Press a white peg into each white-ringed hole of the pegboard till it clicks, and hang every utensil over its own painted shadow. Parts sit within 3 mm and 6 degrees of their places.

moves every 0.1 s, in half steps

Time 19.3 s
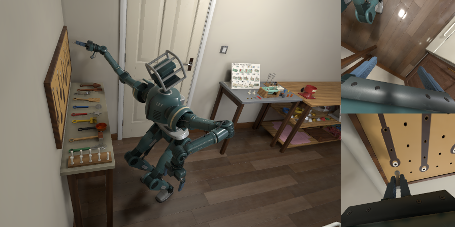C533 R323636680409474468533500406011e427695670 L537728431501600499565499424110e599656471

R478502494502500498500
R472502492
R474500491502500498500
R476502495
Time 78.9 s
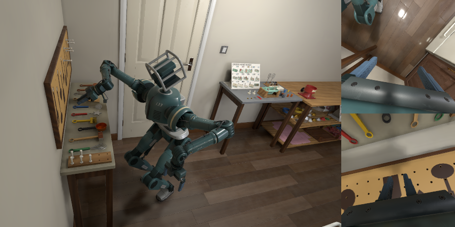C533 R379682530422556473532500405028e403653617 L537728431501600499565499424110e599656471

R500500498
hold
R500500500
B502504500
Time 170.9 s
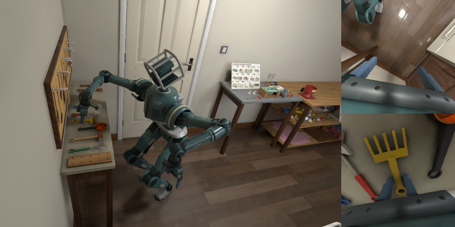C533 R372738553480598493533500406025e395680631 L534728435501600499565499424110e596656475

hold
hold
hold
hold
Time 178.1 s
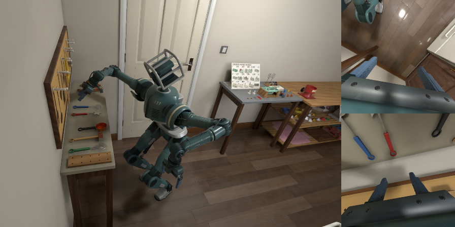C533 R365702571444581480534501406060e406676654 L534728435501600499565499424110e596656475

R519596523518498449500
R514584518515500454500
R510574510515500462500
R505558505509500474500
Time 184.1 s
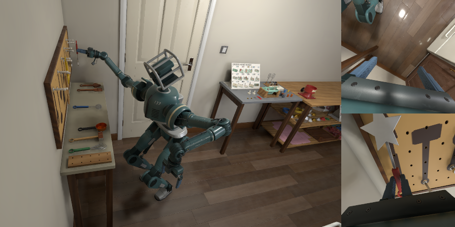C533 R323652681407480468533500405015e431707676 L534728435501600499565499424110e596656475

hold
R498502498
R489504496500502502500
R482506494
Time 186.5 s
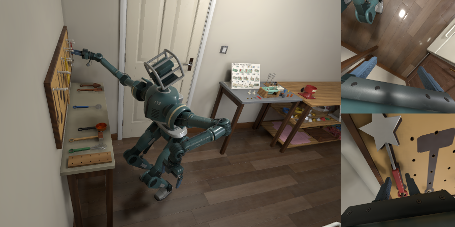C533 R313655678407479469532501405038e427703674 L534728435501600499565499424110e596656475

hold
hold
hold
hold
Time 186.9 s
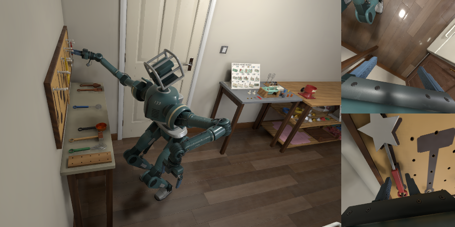C533 R313655678407479469532501405038e427703674 L534728435501600499565499424110e596656475

hold
hold
hold
hold
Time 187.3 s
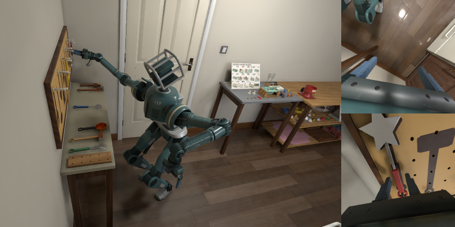C533 R313655678407479469532501405038e427703674 L534728435501600499565499424110e596656475

R513502505500500500522
R529508510500500498500
R542516516503500493500
R548526516505500485500
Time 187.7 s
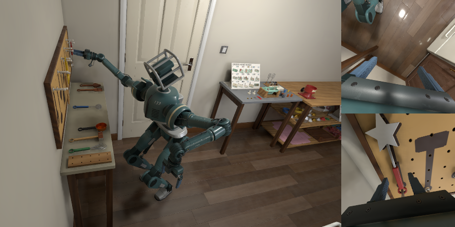C533 R319657679407481469532501405058e431706676 L534728435501600499565499424110e596656475

R542542516509500474500
R531556512513498465500
R517572503515498456500
R509584496516498452500
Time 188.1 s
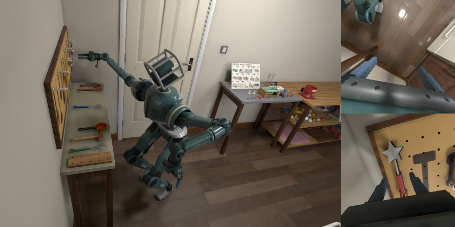C533 R325666682405501468532501405060e438705680 L534728435501600499565499424110e596656475

R507590492518498449500e501478506
R510590490520498449500
R516588488520500449500
R520586490518500449500
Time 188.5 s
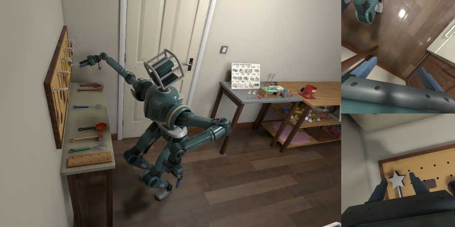C533 R328687680415543470534502406060e438700681 L534728435501600499565499424110e596656475

R523584495518500449500
R528584504518498449500
R528580519518498449500
R527576533518500447500
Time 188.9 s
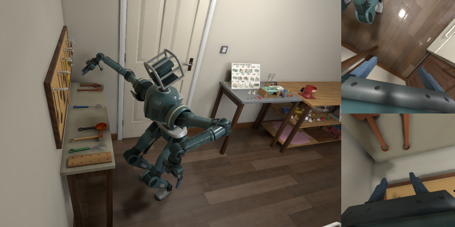C533 R332702680434571476535501406060e435694681 L534728435501600499565499424110e596656475

R523572540520500449500
R519568543518500451500
R516562536515500456500
R510554527513500463500
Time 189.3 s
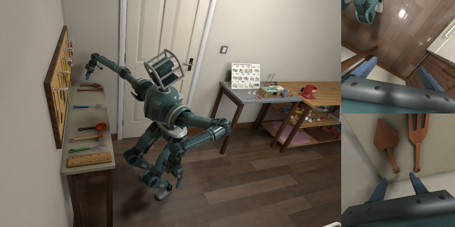C533 R337718689467593487535500406060e425687675 L534728435501600499565499424110e596656475

R505544515511500473500
R502536508507500484500
R500520502505500493500
R500506500502500498500
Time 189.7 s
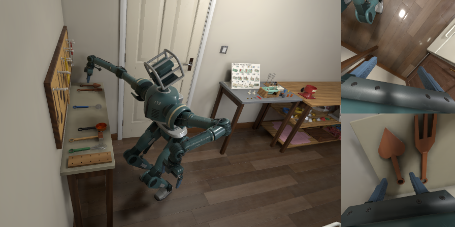C533 R338726691480598493535500406060e419685671 L534728435501600499565499424110e596656475

R500500500
hold
R500502500500500500484
R498510500
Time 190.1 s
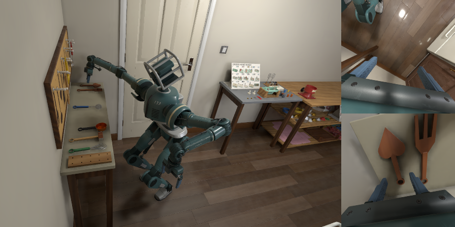C533 R338726691480598493535500406058e419685670 L534728435501600499565499424110e596656475

R498520500500502500500
R498534500
R498542500
R498542502
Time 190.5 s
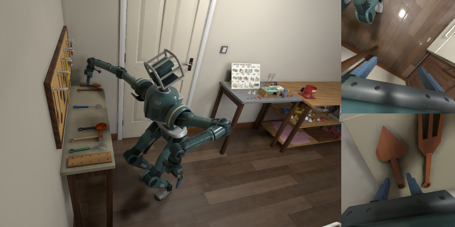C533 R338731691480598493535500406044e419686671 L534728435501600499565499424110e596656475

R500536500
R500528500
R500520500
R500510500
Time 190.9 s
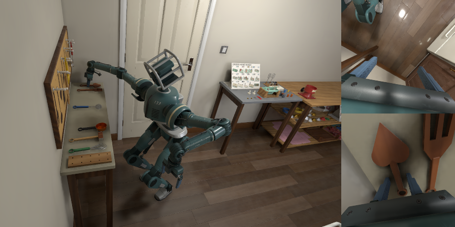C533 R338738691480598493535500406044e420686671 L534728435501600499565499424110e596656475

hold
hold
R500502500500500498460
R500500500500500498460
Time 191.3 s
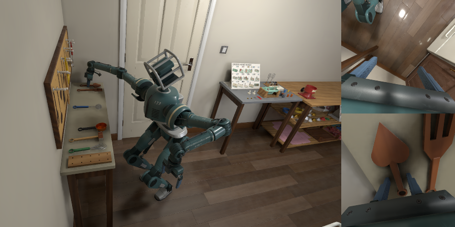C533 R338738691480598493535500406040e420686671 L534728435501600499565499424110e596656475

R500500500500500500460
hold
hold
hold
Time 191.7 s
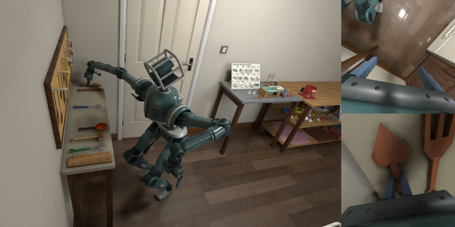C533 R338738691480598493535500406015e420686671 L534728435501600499565499424110e596656475

hold
hold
hold
hold
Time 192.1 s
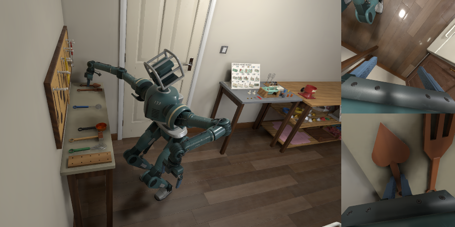C533 R338738691480598493535500406015e420686671 L534728435501600499565499424110e596656475

hold
hold
R500484502
R500468500
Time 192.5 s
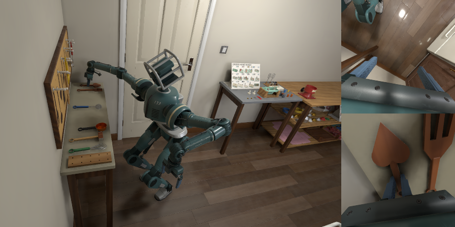C533 R338737691480598493535501406015e420686671 L534728435501600499565499424110e596656475

R502452491498500500500
R504442481498498502500
R510440461496496509500
R517442435495496515500e550522534
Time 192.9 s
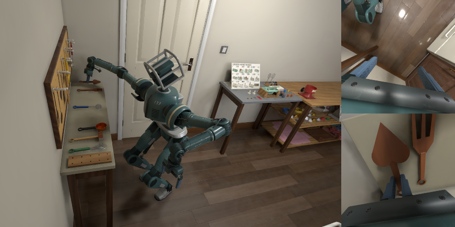C533 R339726687477597491536500407015e423686674 L534728435501600499565499424110e596656475

R524446411492494522500e560530541
R526448392489492525500e560530534
R530452381485490528500e555530527
R533454375485490528500
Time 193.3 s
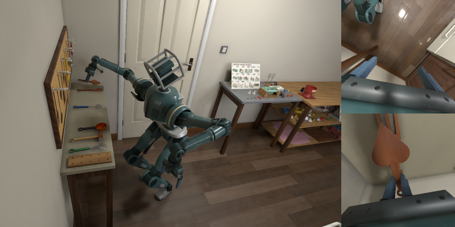C533 R344715666461591484540501408015e435692681 L534728435501600499565499424110e596656475

R532456373485490528500
R532454373485492528500
R533454375483492528500e517518505
R533452375483494528500e508518500
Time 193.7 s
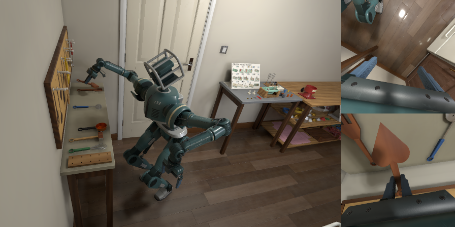C533 R351705640444579474545501410015e441696683 L534728435501600499565499424110e596656475

R531448377485494528500e498510498
R531446377485494526500e484500493
R534444378485496526500
R534442380483498528500
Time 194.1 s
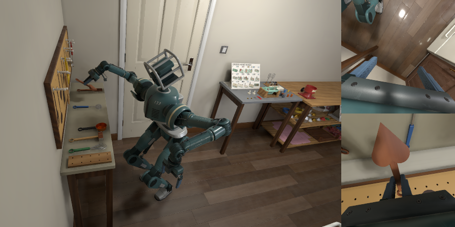C533 R357694615431563464547501412015e439697682 L534728435501600499565499424110e596656475

R535442382483498528500
R535440382485500528500
R535438384485502526500
R535436386485502526500
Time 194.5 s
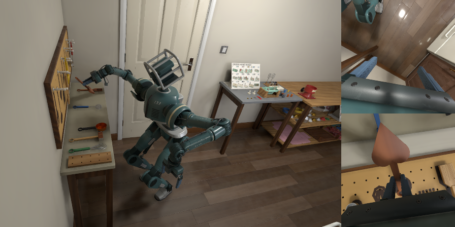C533 R365681590420544459546501411015e428690677 L534728435501600499565499424110e596656475

R536434388485502528500
R536434390485504528500
R538434390485506528500
R540436389485506528500e420426384
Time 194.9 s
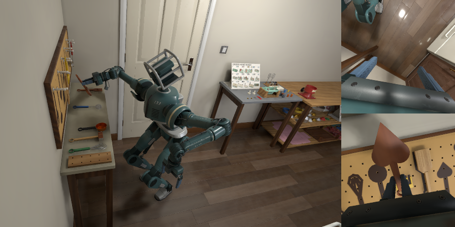C533 R372667567412523458544501410015e410678661 L534728435501600499565499424110e596656475

R540436389487506527500
R540432391488508529500
R540436389487508527500
R538436388487508527500e481438351
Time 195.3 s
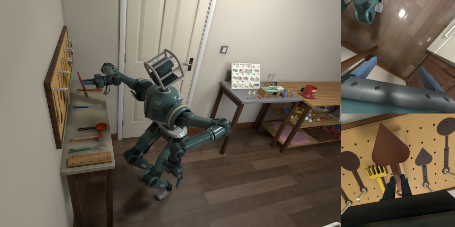C533 R381654544408502462538500408015e398664631 L534728435501600499565499424110e596656475

R530438389489508527500e499444361
R523440395491508526500e511456375
R503452409492506520500e513474405
R485466430495502513500e511486436
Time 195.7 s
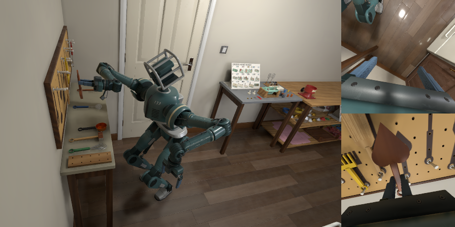C533 R385641522407483468532500405015e399654605 L534728435501600499565499424110e596656475

R472482455
R468494476500500502500
R478500490
hold
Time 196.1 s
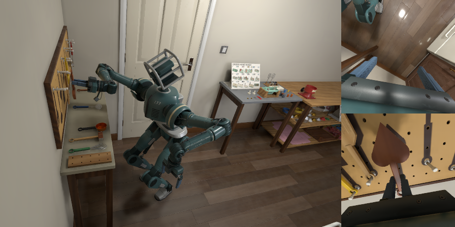C533 R380639516407480469532500405015e400654601 L534728435501600499565499424110e596656475

hold
hold
R491498494500498502500
R481496490501498504500
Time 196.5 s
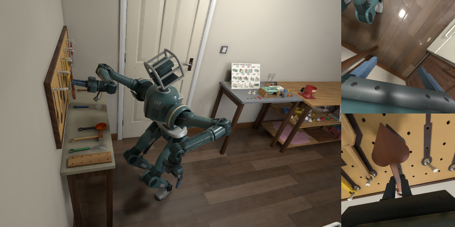C533 R379639515407479468532500405015e399655601 L534728435501600499565499424110e596656475

R475498489
R475498489500500502500
R476500491
R476502493
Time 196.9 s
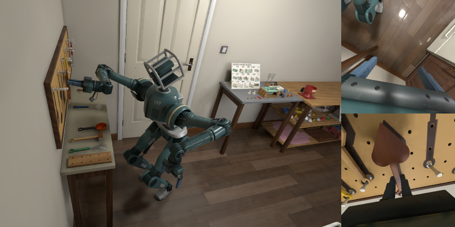C533 R374639513408478468532501405015e399656601 L534728435501600499565499424110e596656475

R478504492e500500502
R482506494
R491504496
R496504499
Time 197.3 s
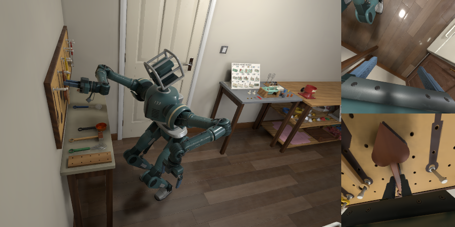C533 R370640512408478468533501405015e399656601 L534728435501600499565499424110e596656475

hold
R498502500
hold
hold
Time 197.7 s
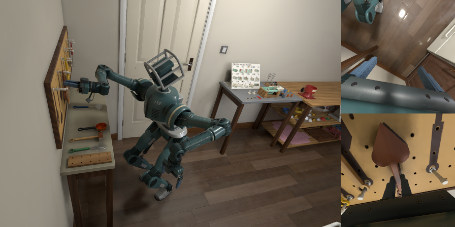C533 R370640512408478468533501405015e399657601 L534728435501600499565499424110e596656475

R500500500500500500523
hold
hold
hold
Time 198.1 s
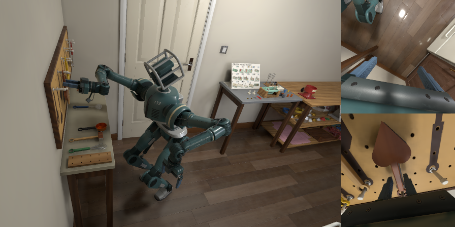C533 R370640512408478468533501405033e399657601 L534728435501600499565499424110e596656475

hold
hold
hold
hold
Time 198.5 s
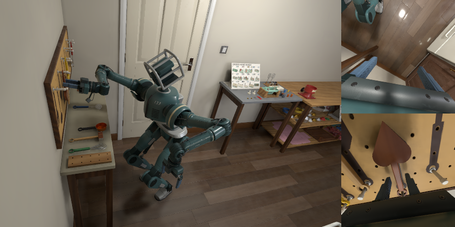C533 R370640512408478468533501405038e399657601 L534728435501600499565499424110e596656475

hold
hold
R513504505500500500522
R529510510
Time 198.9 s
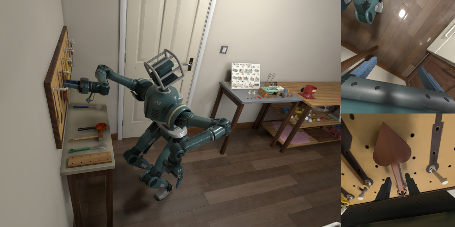C533 R371640512408478468533501405041e399657601 L534728435501600499565499424110e596656475

R544518517503500493500
R551528520505500485500
R543548522509498474500e499498506
R529568520511498465500e496506509
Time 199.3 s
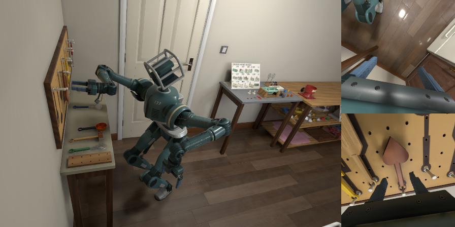C533 R380647516406489466534501406060e399657601 L534728435501600499565499424110e596656475

R509584523515498456500e491518516
R496600521518498451500e486530521
R492604522518498449500e487532523
R496604521518498447500e488532521
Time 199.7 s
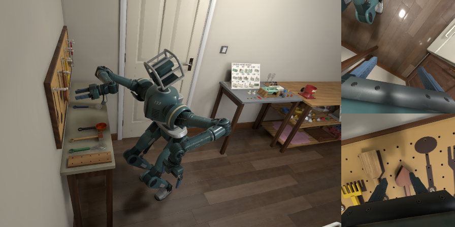C533 R381666520409524466535500406060e396662605 L534728435501600499565499424110e596656475

R505602523518500447500e490532519
R512602526520500449500e491530516
R518602527520500449500e491532516
R523598530520502449500e493530514
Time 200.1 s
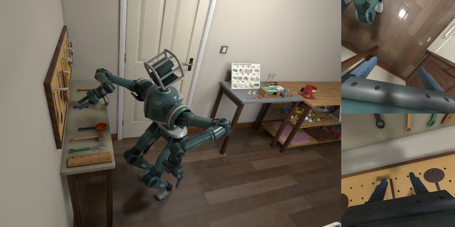C533 R383688525425560471536499407060e394668609 L534728435501600499565499424110e596656475

R529598531520504449500
R533594532520504449500
R533592530518504449500
R530590528518504449500
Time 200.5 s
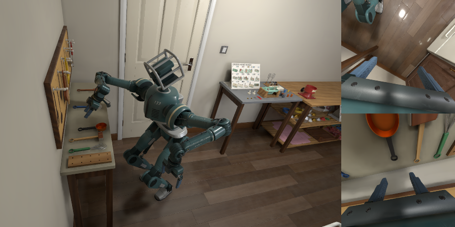C533 R389708532452586483533499406060e393676611 L534728435501600499565499424110e596656475

R523582520517504454500
R513572514515504462500
R506556507509504474500e500520498
R502542502505502485500e500514498
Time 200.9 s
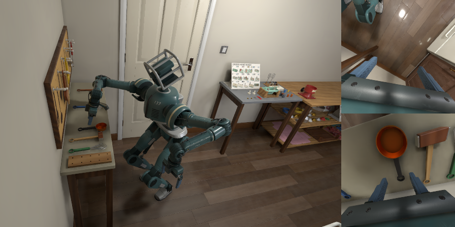C533 R392723535478597493531500405060e392683612 L534728435501600499565499424110e596656475

R500520500e500506500
R500506500
hold
hold
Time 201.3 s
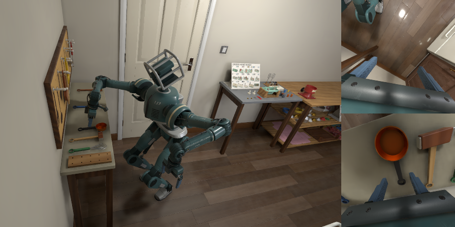C533 R392726535480598494530500405060e392684612 L534728435501600499565499424110e596656475

hold
hold
R498510498500500500484
R497522496
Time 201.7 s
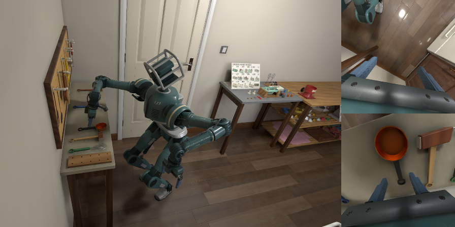C533 R392726535480598494530500405055e392684612 L534728435501600499565499424110e596656475

R497536495
R497542496
R498544498
R498538500
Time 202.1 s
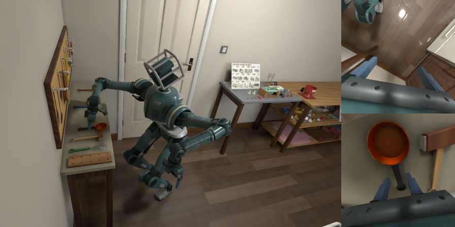C533 R392735534480598494530500405044e392688612 L534728435501600499565499424110e596656475

R500528500
R500520500
hold
R500508500
